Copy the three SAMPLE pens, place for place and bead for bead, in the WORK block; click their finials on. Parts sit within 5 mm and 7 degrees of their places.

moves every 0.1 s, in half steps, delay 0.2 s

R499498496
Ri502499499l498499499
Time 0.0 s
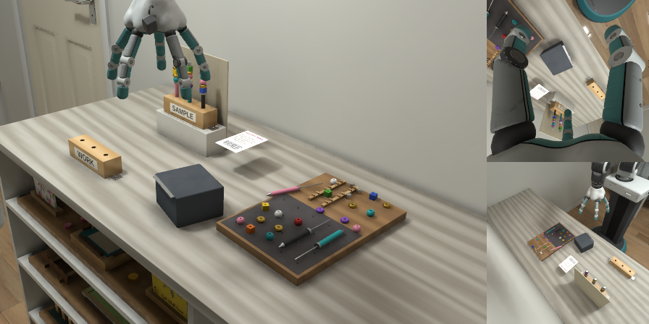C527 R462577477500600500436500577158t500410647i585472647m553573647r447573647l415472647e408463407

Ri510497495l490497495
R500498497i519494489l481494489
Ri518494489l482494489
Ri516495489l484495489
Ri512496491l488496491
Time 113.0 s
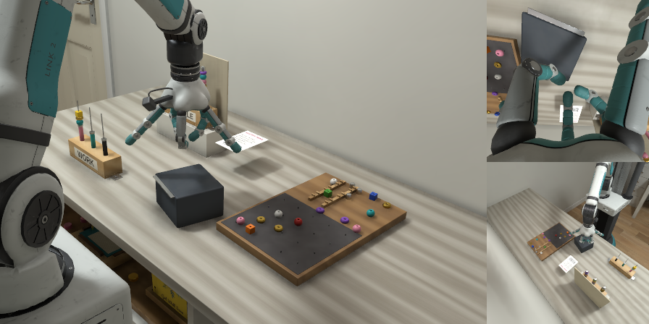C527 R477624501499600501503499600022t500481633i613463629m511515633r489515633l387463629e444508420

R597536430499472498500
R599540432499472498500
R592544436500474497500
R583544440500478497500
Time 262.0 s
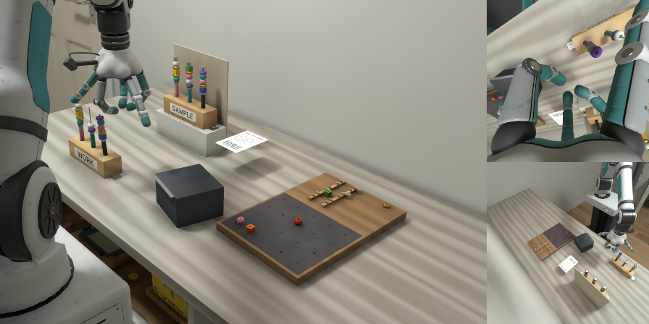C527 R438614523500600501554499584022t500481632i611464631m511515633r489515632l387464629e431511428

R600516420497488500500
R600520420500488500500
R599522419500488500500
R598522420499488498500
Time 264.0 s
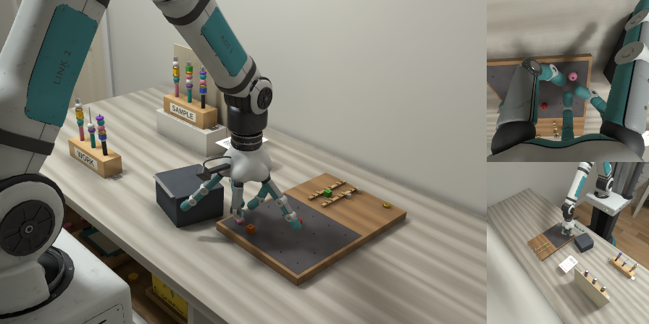C527 R502645472500600500527500596022t500481632i611464631m511515633r489515632l387464629e457510416

R497524500
R500520500
R499510498
hold
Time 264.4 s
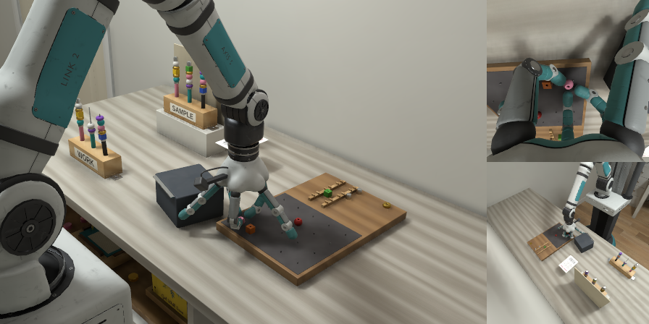C527 R502651473500600500527500596022t500481632i611464631m511515633r489515632l387464629e459512419

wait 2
Rt500501501i501500499m499499500r501499501
Rt500504501m497496500r503496501
Rt500505500r503496500
Rt500505500i502499498m497496500r503496500
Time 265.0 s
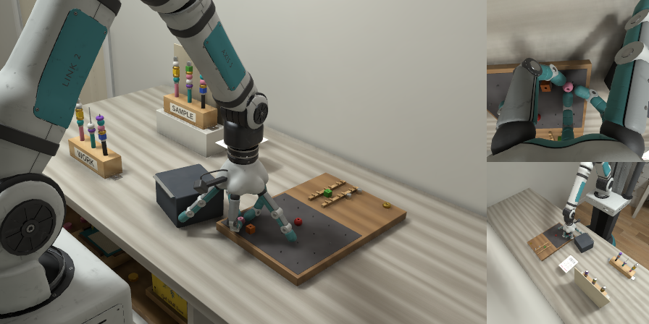C527 R502651473500600500527500596021t500482633i611464631m511515633r489515633l387464629e459513419

Rt500503498i502499498m498498498r502498498l501500501
Rt500504497i499500500m497497497r503496497l503501503
R500496497t500506495i496502504m496496495r504495495l506502505
R500482497t500505496i493502506m497496496r503496496l506502505
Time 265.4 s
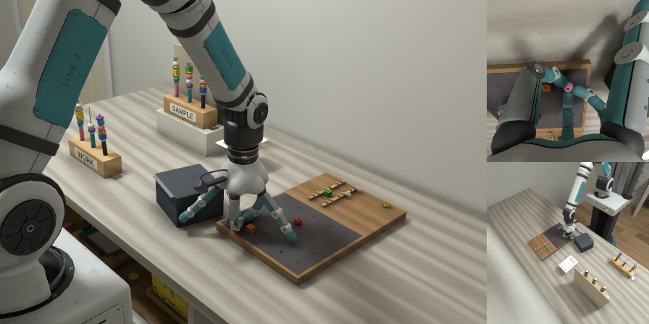C527 R502651473500600500527500596012t500486632i610464632m508511632r492511633l388464630e459513419

R500464497i494502505r503496496l506502505
R500438497i495502504l506502505
R494420502i496501503l506502504
R463420514500504500500i497501502l506502504
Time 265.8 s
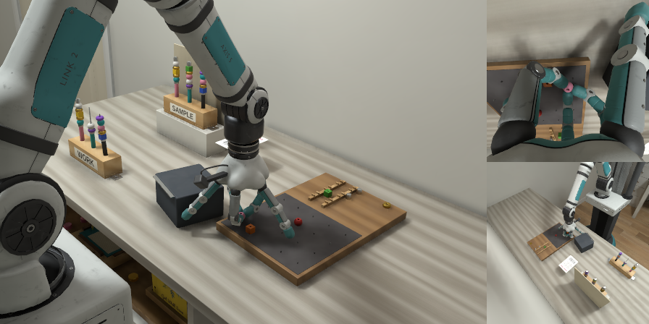C527 R502645473500600500527500596011t500487632i604466637m508511632r492511632l394466635e456509415

R431432530498508501500l506502504
R410448543498512501500l507502504
R400462550500514500500i498501501l507502504
R398468554501516502500i497501502l507502504
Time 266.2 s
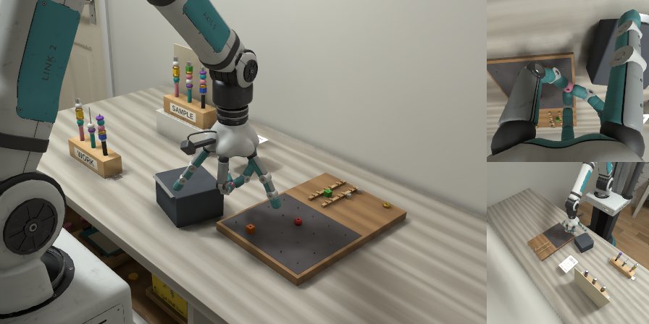C527 R488628479500600499533500594011t500487632i600468640m508511632r492511632l402468641e446504410

R399470555501516502500i497501502l506502503
R402472558501514502500i497501502
R401476561501514502500
R404478565501516502500
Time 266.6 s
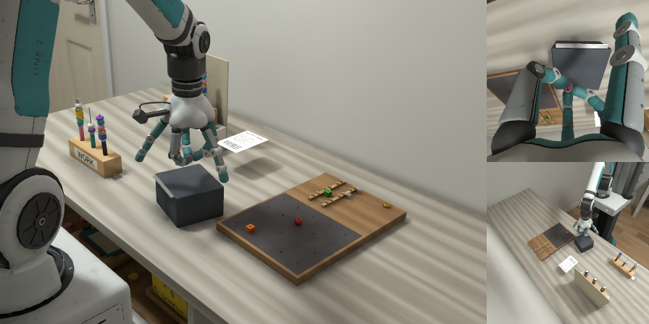C527 R469622491501600499542500591011t500487632i597469642m508511632r492511632l409470644e438504411

R406478568501516502500
R408480571501516502500
R409484573501516502500
R410486577501514502500
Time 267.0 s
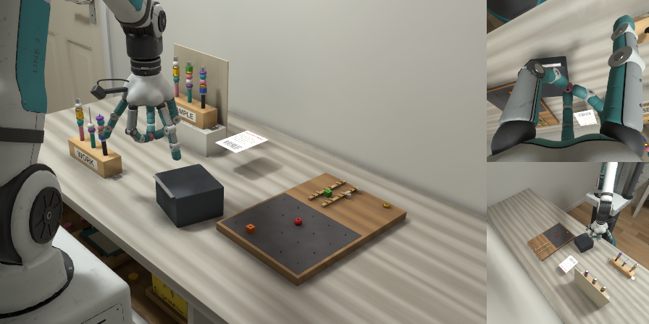C527 R448618506501600500553500585011t500487632i596469643m508511631r492511632l411471645e433506419

R411486579501514502500
R415488581501516502500
R420492580501516502500
R428498574501514502500
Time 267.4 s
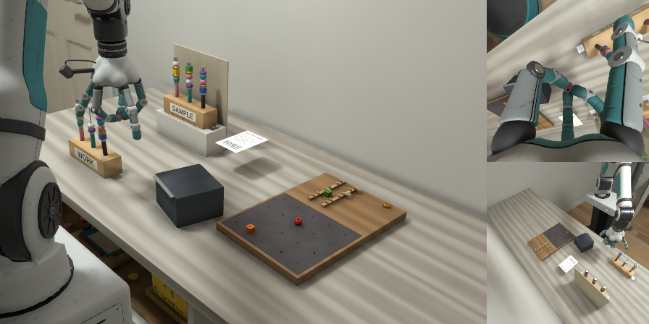C527 R428615524501600499563500578011t500487632i595469643m508511631r492511632l411471645e427514432

R439502566501510502500
R455502550503508500500
R471502531503506500500
R488498514
